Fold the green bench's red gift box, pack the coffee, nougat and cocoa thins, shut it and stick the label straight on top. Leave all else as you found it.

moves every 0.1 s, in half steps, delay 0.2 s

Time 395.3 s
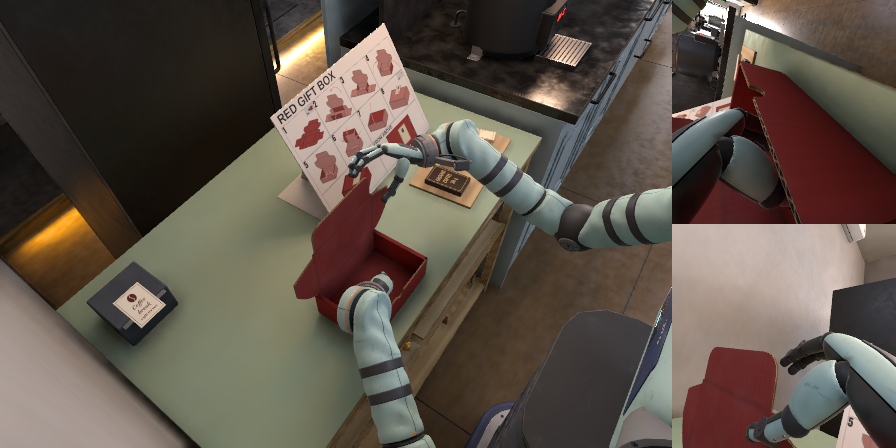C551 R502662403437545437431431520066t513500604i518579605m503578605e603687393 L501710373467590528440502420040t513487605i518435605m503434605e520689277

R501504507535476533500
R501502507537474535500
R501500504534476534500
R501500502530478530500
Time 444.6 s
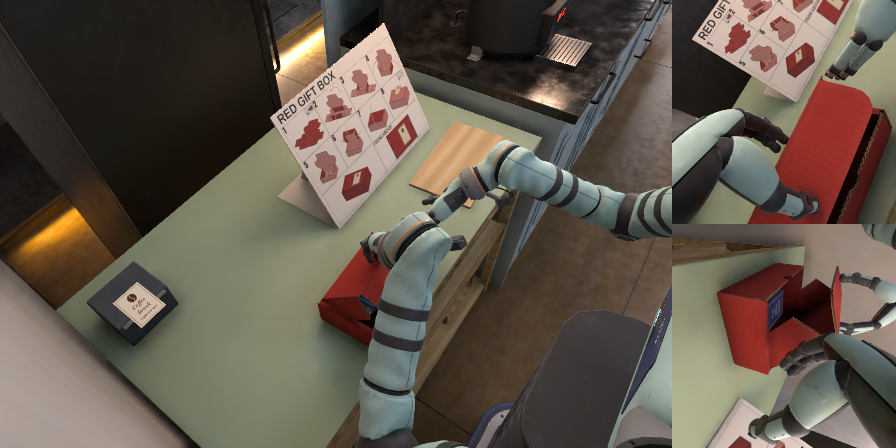C551 R525688409442570542439496421060t512503604i518576605m503575605e628687402 L509677368503600496553495415060t513497604i518424606m503424605e504672289

R412504482462498467500 Li500501499
R417510450466496474500
R419512437468496477500
R425520438471496477500 L502496496
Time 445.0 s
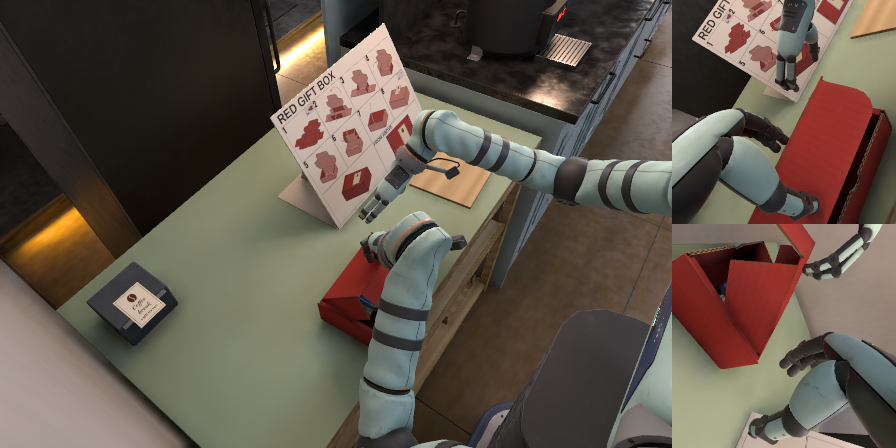C551 R505689412468594514437490423060t512503604i518576605m503576605e600671410 L509677368503600496553495415060t513497604i518425606m503424605e505672289

R451544447479496484500
R485564460488498492500
R510554471 Li500501501
R521532478 L504498499501500502500
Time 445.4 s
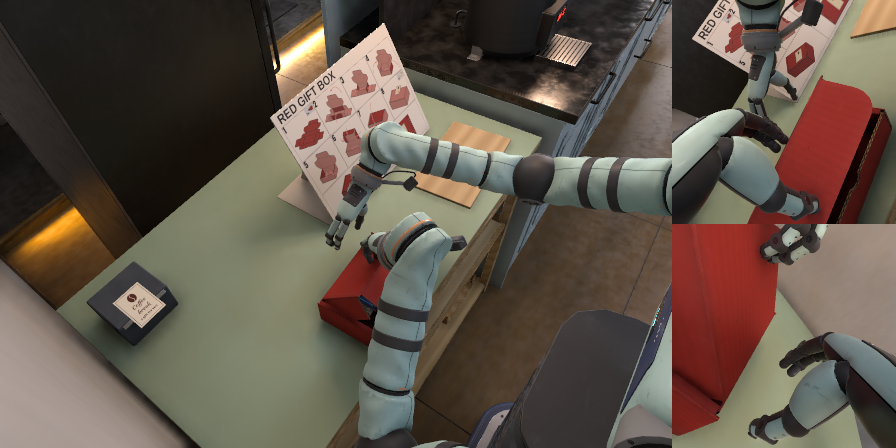C551 R491693400483598493437484424060t512503604i518576605m503576605e580662402 L509677367503600496553495415060t513497604i518424605m503424605e504672289

R515514487 L502510499516500510500
L497522500531500519500
R503498497 L496522498528500518500
L494518499521500513500
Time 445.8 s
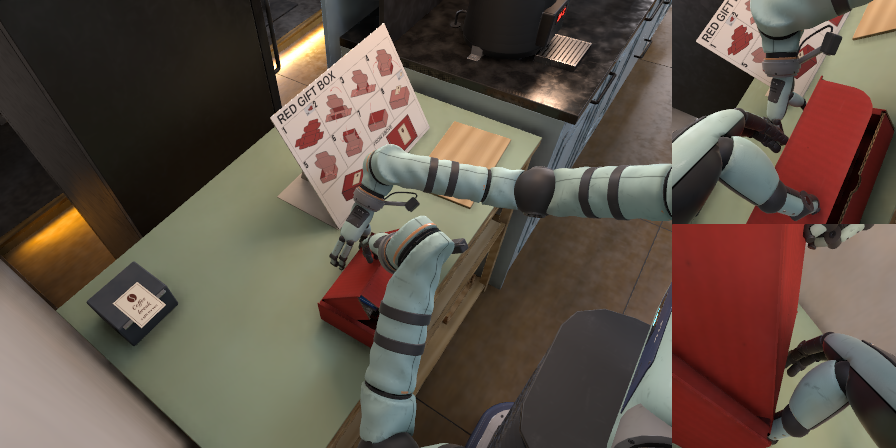C551 R493704395485598490437483425060t512503604i518576605m503576605e582667400 L509678368500600501553501415060t513497604i518425606m503424605e505674287

L495518504515500508500
R502496499 L492518506508500506500
L491518508
L489516509
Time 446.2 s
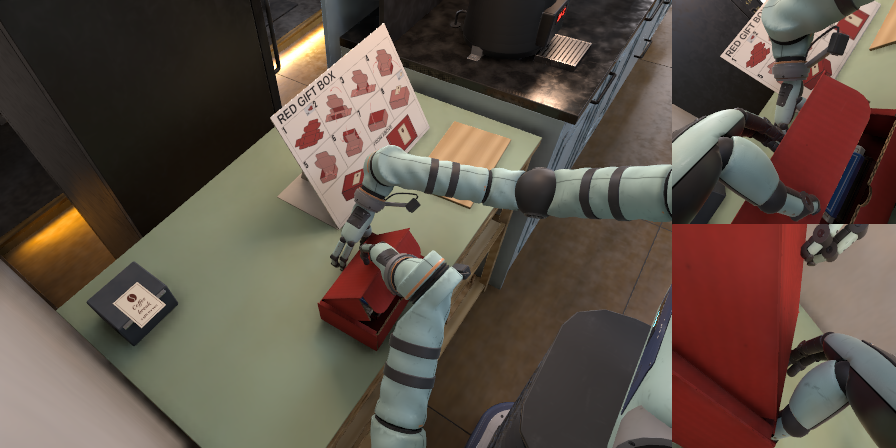C551 R493704395485598490437483425060t512503604i518576605m503576605e582668400 L507682368490598517552519417060t513497604i518425606m503424605e507679278

L494518502503500500500
L502518496505500503500t499498501
L505518493511500507500
L505516493512500508500i500501500
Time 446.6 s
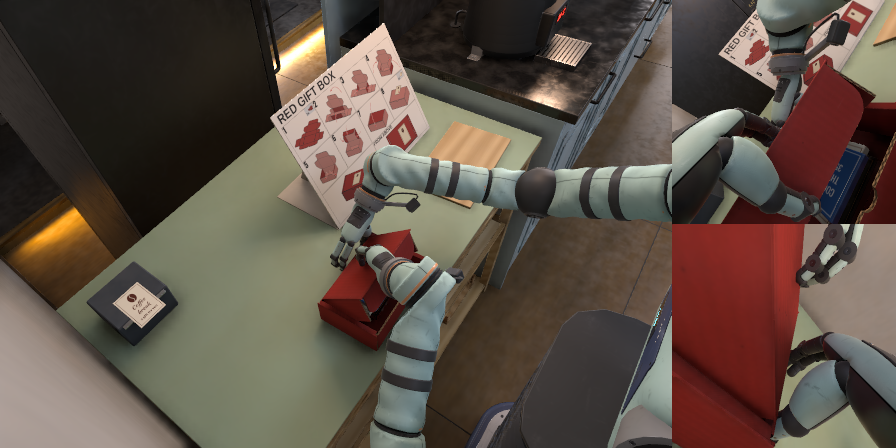C551 R493704395485598490437483425060t512503604i518576605m503576605e582667400 L505686370488597519552523418061t513498604i518424606m503424605e508680276

L503514495508500506500t499498500
L503512497t500493500i500504500m500502500
L502508499499500498500
L502506499493500495500
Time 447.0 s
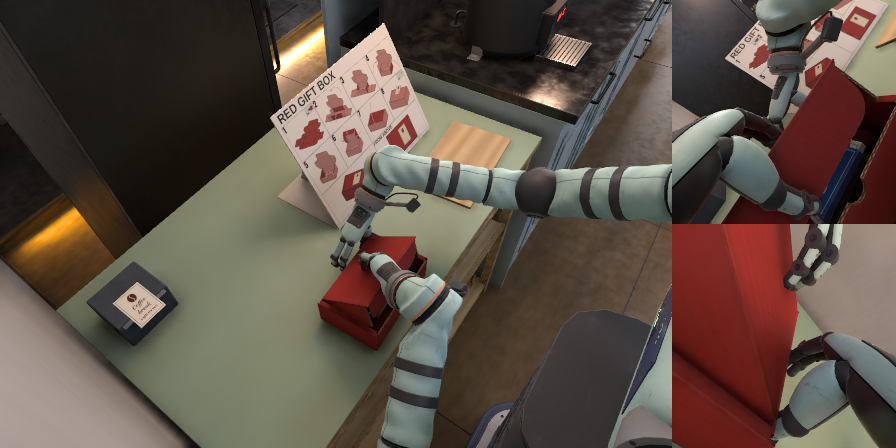C551 R493704395485598490437483425060t512503604i518576605m503576605e582667400 L506689369483595526551531419061t513498605i518423605m503424605e509682271

L506508498491500495500t499496500m500502500
L509508495489500493500
L509510495484500490500
L509510495480502488500
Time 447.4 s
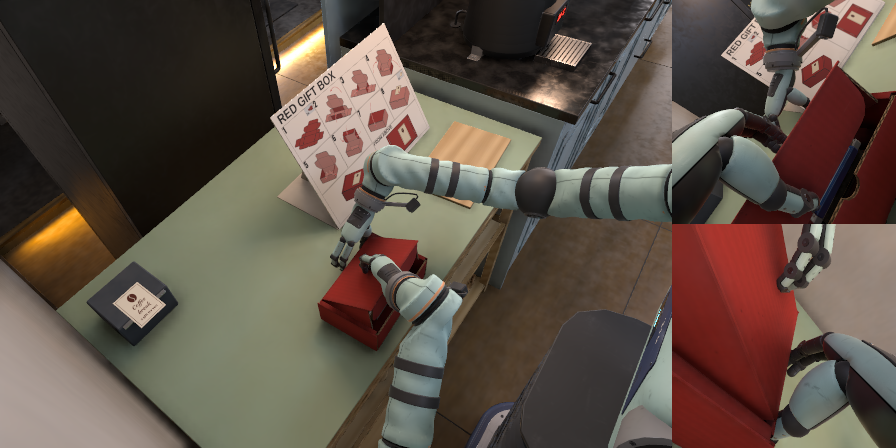C551 R493704395485598490437483425060t512503604i518576605m503576605e582667400 L507691369485596523551528419058t514495605i518424605m503425605e510683272

L509510495479502487500t499498500i500503501m501502500
L506508498477500485500t499497500i500504500m501504500
L504508499480500488500t499495500i500505500m501505500
L503506500484500490500t499490500i500508500m501507500
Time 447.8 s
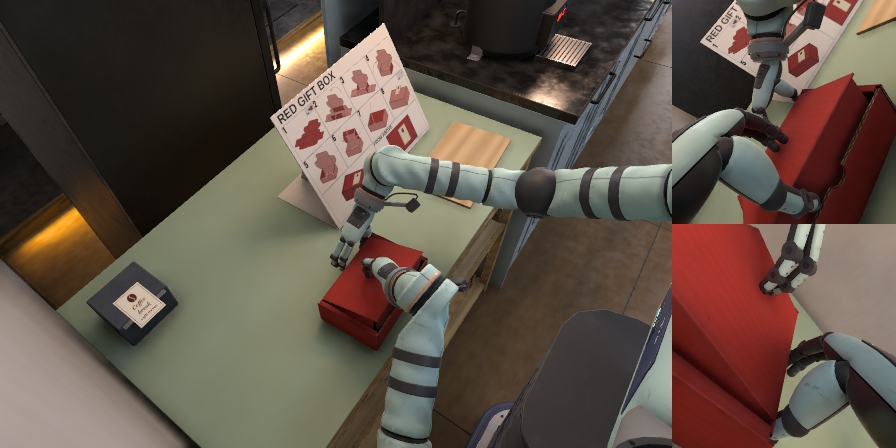C551 R493704395485598490437483425060t512503604i518576605m503576605e582667400 L508693368493599512552514416061t514496605i518423605m503422605e510682276

L502506499484500490500t499488500i500508501m501508500
L500504500485502492500t499491500i500506500
Lt499497500i500501500m500501500
L502502499497500497500t500509500i500495500m500496500
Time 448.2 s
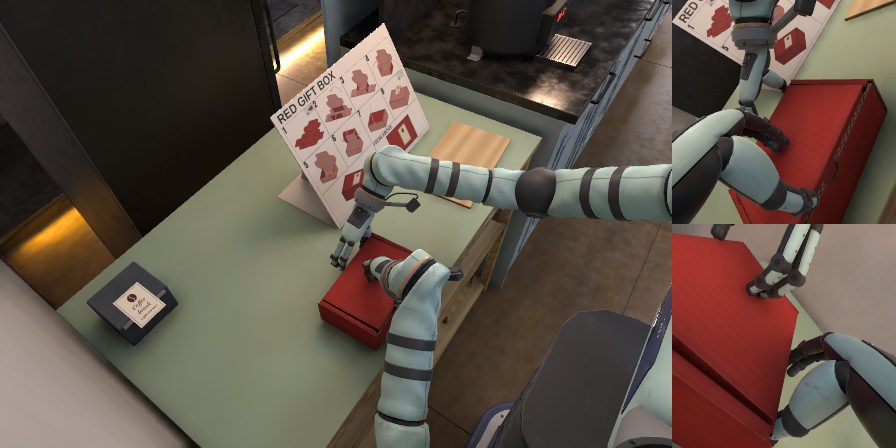C551 R493704395485598490437483425060t512503604i518576605m503576605e582668400 L509694367500600499553499415051t514492605i518428605m504426605e510681281

Li500494500m500494500
Li500493500
Lm500496500
Li500496499m500496500
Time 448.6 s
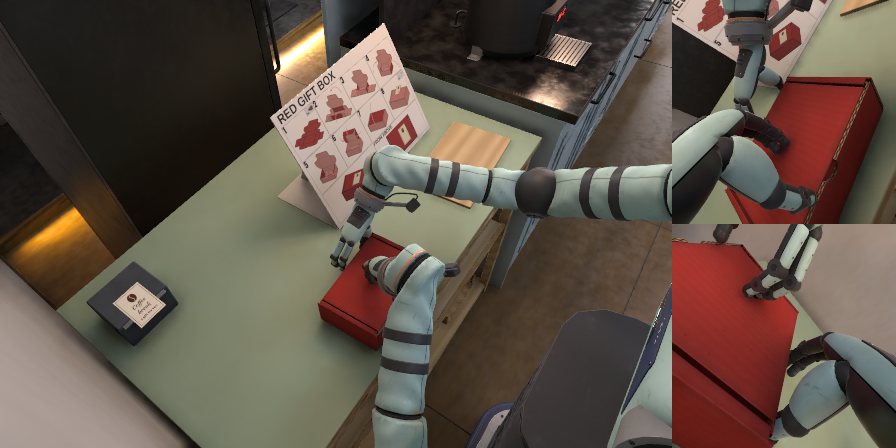C551 R493704395485598490437483425060t512503604i518576605m503576605e582668400 L509694367503600496553495415051t513492605i518428606m504427605e510680282

hold
Le527520511
Li500501500m499497501e565542522
Li500502500e584544529
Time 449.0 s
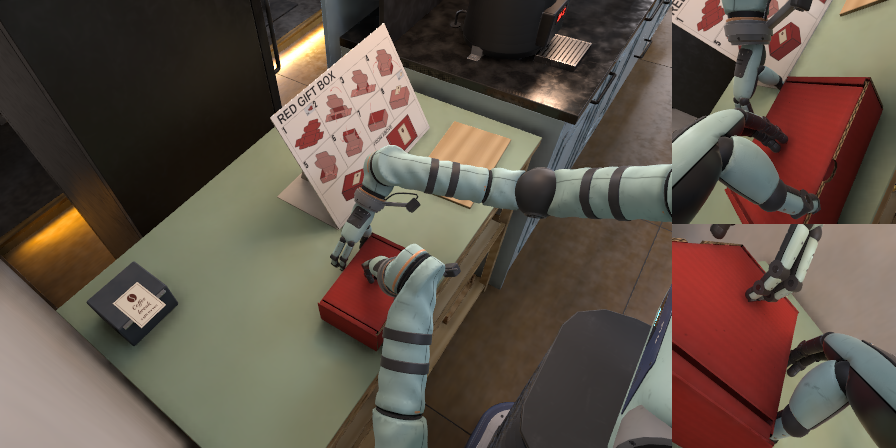C551 R493704395485598490437483425060t512503604i518576605m503576605e582667400 L509694367503600496553495415060t513497605i518422605m504425605e510680282

Li500503501e586536532
Le586528535
Le570518531
Lm501499501
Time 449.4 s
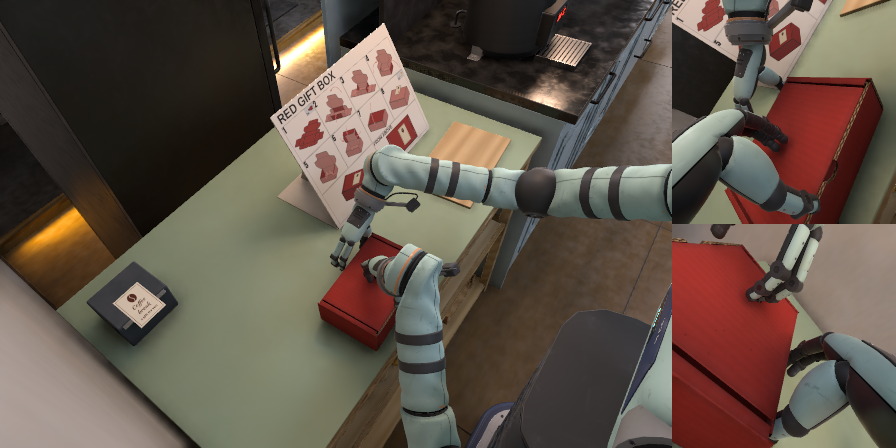C551 R493704395485598490437483425060t512503604i518576605m503576605e582667400 L509694368503600496553495415061t513497605i518423605m503423605e526689288

Lm501500501
hold
hold
R491480505t500504500i500495500m500496500 L500476497t500497500i500502500m500503500e482490507
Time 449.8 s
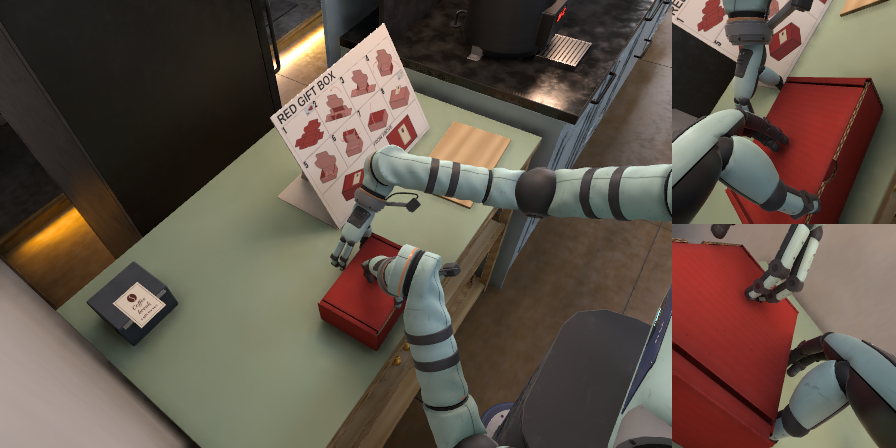C551 R493704395485598490437483425060t512503604i518576605m503576605e582668400 L509694367503600496553495415060t513497605i518425606m503423605e535691291

R489460512t500510500i500489500m500490500 L495452494t500492500i500508500m500509500e461480509
R515444521t500512500i500487500m500488500 L472444482504498505500t500489500i500510500m500512500e433474491
R546432527t500512500i500488500m500488500 L447448471509494511500t499490500i500510500m500512500e414472462
R562430531t500510500m500489500 L425464466516490516500t499490500i500507500e423478442
